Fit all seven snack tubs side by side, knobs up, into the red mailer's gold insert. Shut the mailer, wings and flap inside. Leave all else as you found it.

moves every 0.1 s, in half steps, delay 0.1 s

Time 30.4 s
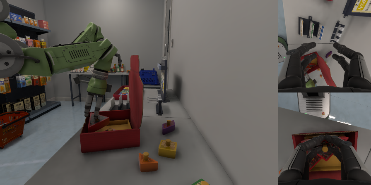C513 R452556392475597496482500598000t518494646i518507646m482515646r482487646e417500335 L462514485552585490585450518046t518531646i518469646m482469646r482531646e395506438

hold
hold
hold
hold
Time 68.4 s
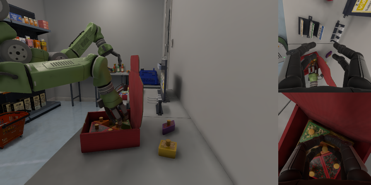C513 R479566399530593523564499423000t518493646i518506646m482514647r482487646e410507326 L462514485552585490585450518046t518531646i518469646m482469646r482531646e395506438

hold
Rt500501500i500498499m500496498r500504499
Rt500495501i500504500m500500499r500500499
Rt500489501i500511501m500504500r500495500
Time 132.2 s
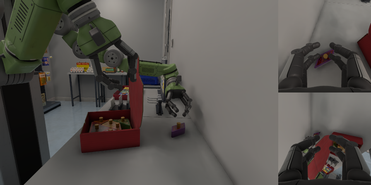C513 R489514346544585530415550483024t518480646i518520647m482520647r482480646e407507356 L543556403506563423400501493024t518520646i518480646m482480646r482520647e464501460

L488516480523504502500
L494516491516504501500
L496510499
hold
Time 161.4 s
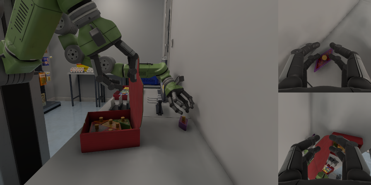C513 R489514346544585530415550483024t518480646i518520647m482520647r482480646e407507356 L554559418540565436415500447025t518520646i518480646m482480646r482520646e452510464

hold
L498512498
L499528496
L498534498
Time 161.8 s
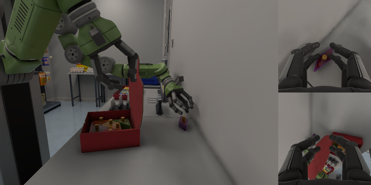C513 R489514346544585530415550483024t518480646i518520647m482520647r482480646e407507356 L554559419540565436415500447025t518520646i518480646m482480646r482520646e452510464

L498528500
L498516500
L498504500
hold
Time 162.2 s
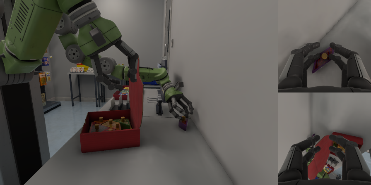C513 R490514346544585530415550483024t518480646i518520647m482520647r482480646e407507356 L554566418540565436415500447025t518520646i518480646m482480646r482520646e453511464

hold
Lt500498500i500502500m500502500r500498500
Lt500496500i500505500m500505500r500496500
hold
Lt500496500i500505500m500505500r500496500
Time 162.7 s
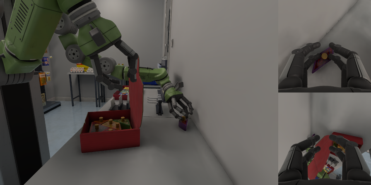C513 R489514346544585530415550483024t518480646i518520647m482520647r482480646e407507356 L554566418540565436415500447022t518519646i518481646m482481646r482519646e453511464

Lt500496500i500505500m500505500r500496500
Lt500496500i500505500m500505500r500496500
Lt500496500i500505500m500500499r500501500
Lt500496501i500505500m500499500r500501500
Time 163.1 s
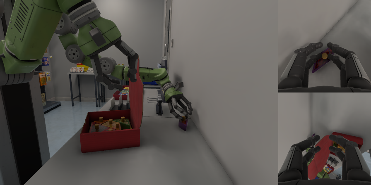C513 R489514346544585530415550483024t518480646i518520647m482520647r482480646e407507356 L554566418540565436415500447010t518513646i518488647m482485647r482516647e453511464

Lt500496500i500505500
Lt500496500i500505500
Lt500495500i500505500
Lt500495500
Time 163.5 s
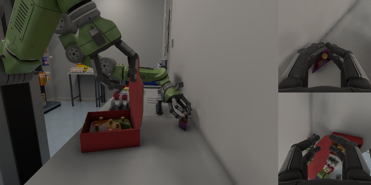C513 R489514346544585530415550483024t518480646i518520647m482520647r482480646e407507356 L554566418540565436415500447000t518508646i518493647m482484647r482517647e453511464

Lt500498499i500504498m500505498r500495498
Lt500496498i500507497m500508498r500492498
L496496501m500508498
L492482500
L481470496
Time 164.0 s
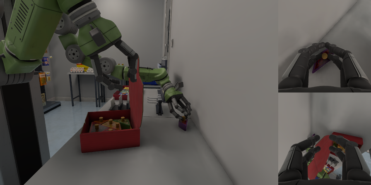C513 R490514346544585530415550483024t518480646i518520647m482520647r482480646e407507356 L554566418540565436415500447000t518507647i518494647m482486647r482515647e452511464

L453466489
L425472484502504500500
L411482481500514500500
L408494480500524500500
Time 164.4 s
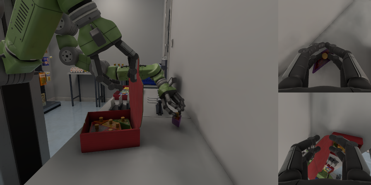C513 R489514346544585530415550483024t518480646i518520647m482520647r482480646e407507356 L543560416539566436415501448000t518507647i518494647m482486647r482515647e443515464

L414510480498530500500t500497499
L425520484498532500500
L451528489498524500500i500505498
L476528495500514500500t500497498
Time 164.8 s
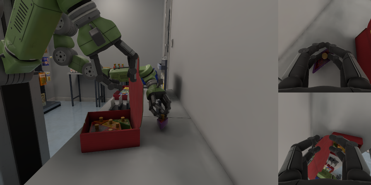C513 R489514346544585530415550483024t518480646i518520647m482520647r482480646e407507356 L526563412526566429406501466000t518507647i518495647m482486647r482515647e433519464

L489520498
L496506501
hold
hold
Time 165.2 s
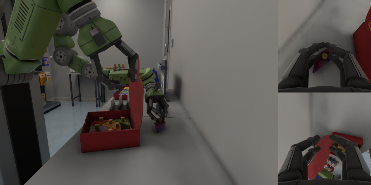C513 R489514346544585530415550483024t518480646i518520647m482520647r482480646e407507356 L524566411523566428405501469000t518507646i518495647m482486647r482515647e433520464

hold
Lt500498499i500504498
Lt500502499i500499498m500503498r500496498
Lt500509500i500491500m500498499r500501499
Lt500513501i500485501m500494500r500504500
Lt500511501i500486501m500494500r500505500
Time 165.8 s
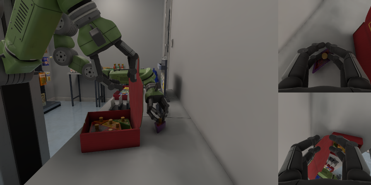C513 R489514346544585530415550483024t518480646i518520647m482520647r482480646e407507356 L524566411523566428405500469001t518510646i518493646m482485647r482516647e433520464

hold
Lm500498500r500502500
hold
L498496500t500499500i500501500
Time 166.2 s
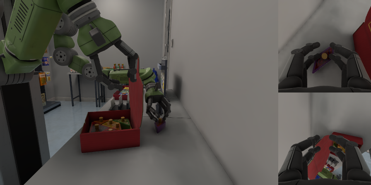C513 R489514346544585530415550483024t518480646i518520647m482520647r482480646e407507356 L524566411523566428405500469026t518521647i518479647m482480647r482520647e433520464

L498484500i500501500
Re502498500 L500468502e504498501
L507456507500502500500e516490501
L515454511500504502500e527482503
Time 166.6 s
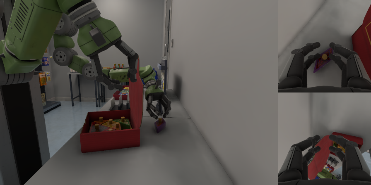C513 R489514346544585530415550483024t518480646i518520647m482520647r482480646e407507356 L525562412523566428405501470024t518520647i518480647m482480647r482520647e433519464

L505464505
L489484496498502500500
L484506493
L489520494
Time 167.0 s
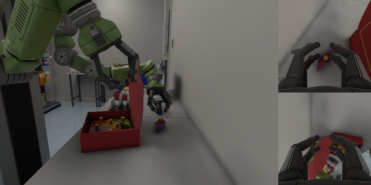C513 R490514346544585530415550483024t518480646i518520647m482520647r482480646e407507356 L525556412522565427404500471024t518520647i518480647m482480647r482520647e435517465

L493518497
hold
hold
hold
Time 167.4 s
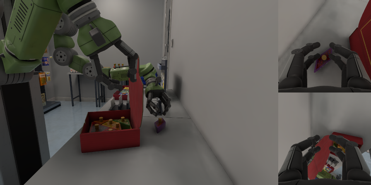C513 R489514346544585530415550483024t518480646i518520647m482520647r482480646e407507356 L524559412521565427404500472024t518520647i518480647m482480647r482520647e433518464

L498512502
L500526502
L500532502
L498528500
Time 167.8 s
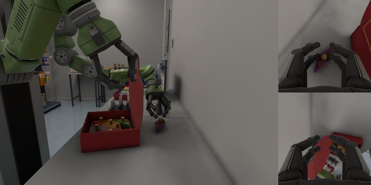C513 R489514346544585530415550483024t518480646i518520647m482520647r482480646e407507356 L524562412521565427404500472024t518520647i518480647m482480647r482520647e434519465

L496518501
hold
L498500500
hold
Lt500497500i500503500m500503500r500497500
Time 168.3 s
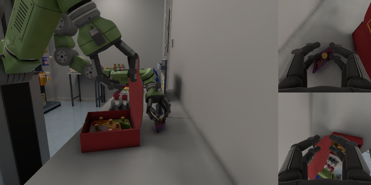C513 R489514346544585530415550483024t518480646i518520647m482520647r482480646e407507356 L524566412521565427404500472024t518520647i518480647m482480647r482520647e434520465

Lt500495500i500505500m500505500r500495500
Lt500495500i500505500m500505500
Lt500495500i500505500m500505500r500495500
Lt500495500i500505500m500505500r500495500
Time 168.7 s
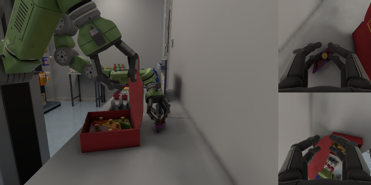C513 R489514346544585530415550483024t518480646i518520647m482520647r482480646e407507356 L524566412521565427404500472016t518516647i518484647m482483647r482517647e434520464

Lt500495500i500505500m500505500r500495500
Lt500495500i500505500m500500499r500500499
Lt500495500i500505500m500500499r500500499
Lt500495500i500505500
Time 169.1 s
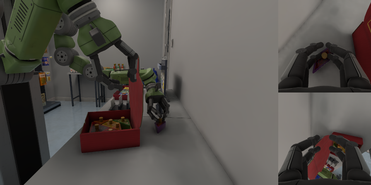C513 R489514346544585530415550483024t518480646i518520647m482520647r482480646e407507356 L524566412521565427404500472003t518509647i518490647m482485647r482515647e434520464

Lt500496500i500505500
L500494502t500497498i500504498m500506498r500494498
L507482503t500496497i500507496m500510497r500491497
L517468505t500498498i500504497m500506498r500494498
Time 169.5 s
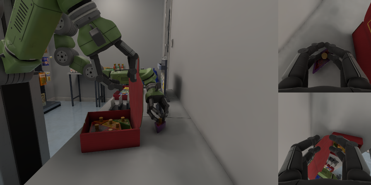C513 R489514346544585530415550483024t518480646i518520647m482520647r482480646e407507356 L524566412521565427404500472000t518506647i518493647m482485647r482515646e434520464

L547468513
L575476520500498500500
L590486523500490500500
L588496523502480500500
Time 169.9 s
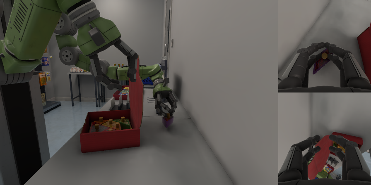C513 R489514346544585530415550483024t518480646i518520647m482520647r482480646e407507356 L534561414522565427404500471000t518506646i518493646m482486646r482514646e443515465

L577504519502472500500
L562512516502470500500
L537524511500476498500
L517528505500484498500
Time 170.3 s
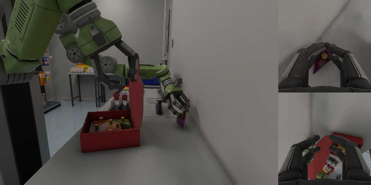C513 R489514346544585530415550483024t518480646i518520647m482520647r482480646e407507356 L552563418534566433411499454000t518506646i518493646m482486646r482514646e454509465

L505522503
L500506500502496500500
L498500500
hold
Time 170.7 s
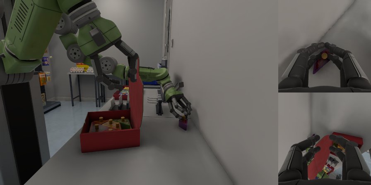C513 R490514346544585530415550483024t518480646i518520647m482520647r482480646e407507356 L554566419538566435414500450000t518506646i518493646m482486646r482514646e454510465

hold
hold
hold
hold
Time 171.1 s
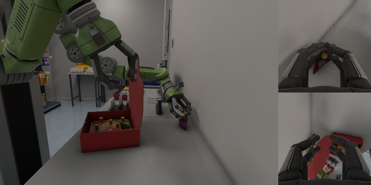C513 R489514346544585530415550483024t518480646i518520647m482520647r482480646e407507356 L554566419538566435414500449000t518506646i518493646m482486646r482514646e454510464

hold
hold
hold
Lt500498499
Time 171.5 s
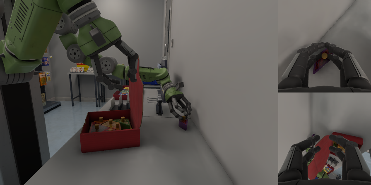C513 R489514346544585530415550483024t518480646i518520647m482520647r482480646e407507356 L554566419538566435414500449000t518506646i518493646m482486646r482514646e454510464

Lt500502500i500499500m500502499r500498499
Lt500509501i500492501m500498500r500502500
Lt500513500i500488500m500495500r500505500
Lt500511500i500488500m500494500r500505500
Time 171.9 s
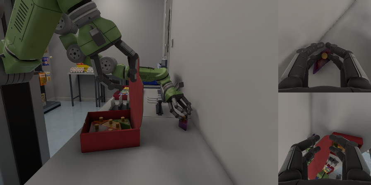C513 R489514346544585530415550483024t518480646i518520647m482520647r482480646e407507356 L554566419538566435414500449006t518511647i518490646m482485647r482516647e454510464

Lr500504500
Lm500498500
hold
L498496500
L496478501
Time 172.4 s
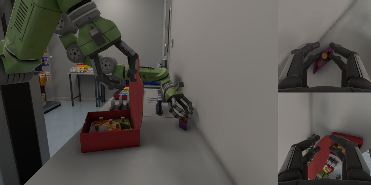C513 R489514346544585530415550483024t518480646i518520647m482520647r482480646e407507356 L554566419538566435414500449024t518520646i518480646m482480646r482520647e454510464

L496460501
L490452500498498498500
L487458498
L494484499500498498500
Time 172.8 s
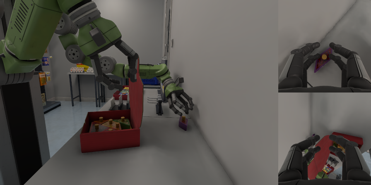C513 R489514346544585530415550483024t518480646i518520647m482520647r482480646e407507356 L553560419539565435414500449024t518520646i518480646m482480646r482520647e452510464

L508506500502496500500
L508514500
hold
hold
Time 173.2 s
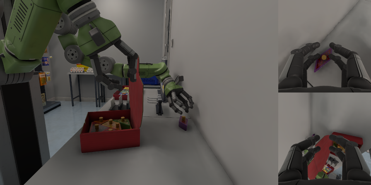C513 R489514346544585530415550483024t518480646i518520647m482520647r482480646e407507356 L554559419540566436415500447024t518520646i518480646m482480646r482520647e452510464

hold
hold
hold
L498512500
